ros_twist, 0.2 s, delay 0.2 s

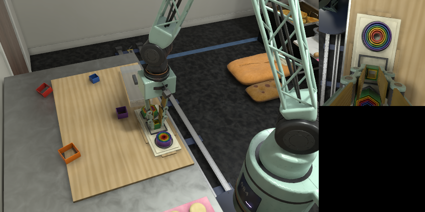R 391 -336 63, 0 0 -100, 100 0 0, 27. Base. Camera 683 443 925, -27 -68 -68, -93 35 1

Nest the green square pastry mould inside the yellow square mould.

twist: {linear: {x: 0.000, y: 0.000, z: 0.000}, angular: {x: 0.00, y: 0.00, z: 0.00}}
gripper: {position: 0.038}
cmd_vel: {linear: {x: 0.000, y: 0.000}, angular: {z: 0.00}}
